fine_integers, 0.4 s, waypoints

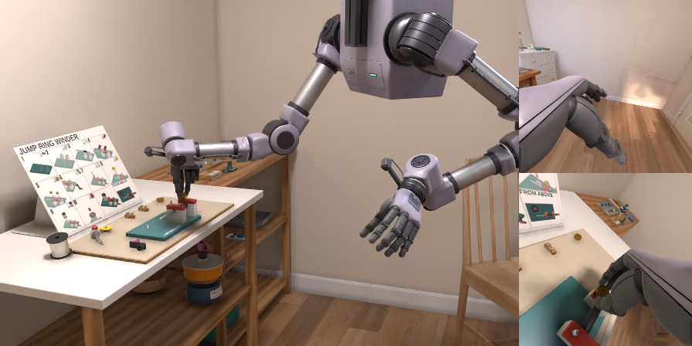R 504 -383 96, 0 0 -100, -47 -88 0, 21, tips 16 28 124, 22 63 126, 5 64 126, -12 42 57, -28 40 51. L 244 363 164, 72 -6 -69, -24 -95 -17, 96, tips 15 12 123, 26 -105 124, 5 -106 125, -16 -106 122, -40 -102 103. Base. Camera 855 1495 619, -30 -92 -24, -95 31 -2
50387,-38281,9583,30462,-7666,-2,2074,1596,2792,12419,2190,6343,12591,500,6390,12550,-1166,4178,5658,-2763,3960,5082,24359,36344,16434,-27916,4521,-12123,9600,1502,1197,12309,2592,-10543,12444,500,-10619,12530,-1612,-10637,12167,-3973,-10204,10318,0,0,0

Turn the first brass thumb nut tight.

50365,-38199,9739,30729,6285,-51,3387,1493,2277,12424,2306,7201,12468,500,7138,12449,-1166,4083,6171,-2763,3860,5482,24300,36365,16434,-27917,4526,-12118,9600,1500,1195,12310,2592,-10540,12445,500,-10616,12531,-1612,-10637,12167,-3972,-10202,10318,20,4,1
